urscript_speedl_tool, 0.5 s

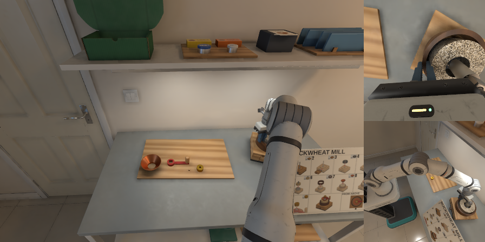R 451 654 680, 0 100 0, 98 0 22, 10. Base. Camera 784, 0 61 79, 100 0 0

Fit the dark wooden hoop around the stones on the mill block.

speedl(in_tool([-0.001, -0.002, -0.001, 0.00, 0.01, 0.00]), a=5)
rq_move(197)
set_base([0.000, 0.000, 0.000])
